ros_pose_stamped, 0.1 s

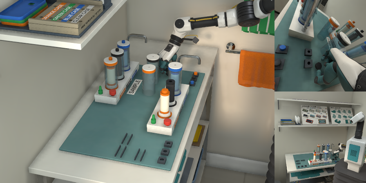R 408 -596 845, 0 0 -100, 94 35 1, 22, tips 16 21 107, 17 73 107, 6 44 74, -10 40 66, -21 39 59. Base. Camera 1284 1124 1889, -33 -79 -51, -92 39 -1
pose: {position: {x: 0.4082, y: -0.5961, z: 0.8453}, orientation: {x: 0.569, y: 0.823, z: 0.003, w: 0.001}}
gripper: {position: 0.0221}
thumb: {thumb_x: 0.0162, thumb_y: 0.0212, thumb_z: 0.1067}
index: {index_x: 0.0165, index_y: 0.0731, index_z: 0.1074}
middle: {middle_x: 0.0064, middle_y: 0.0435, middle_z: 0.0737}
ring: {ring_x: -0.0097, ring_y: 0.0399, ring_z: 0.0661}
little: {little_x: -0.0215, little_y: 0.0393, little_z: 0.0592}
base: {forward: 0.0000, left: 0.0000, turn_left: 0.000}

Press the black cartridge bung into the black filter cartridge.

pose: {position: {x: 0.4091, y: -0.5964, z: 0.8367}, orientation: {x: 0.569, y: 0.822, z: 0.003, w: 0.001}}
gripper: {position: 0.0197}
thumb: {thumb_x: 0.0168, thumb_y: 0.0242, thumb_z: 0.1057}
index: {index_x: 0.0171, index_y: 0.0683, index_z: 0.1063}
middle: {middle_x: 0.0065, middle_y: 0.0431, middle_z: 0.0733}
ring: {ring_x: -0.0097, ring_y: 0.0409, ring_z: 0.0655}
little: {little_x: -0.0213, little_y: 0.0393, little_z: 0.0585}
base: {forward: 0.0001, left: 0.0000, turn_left: 0.000}
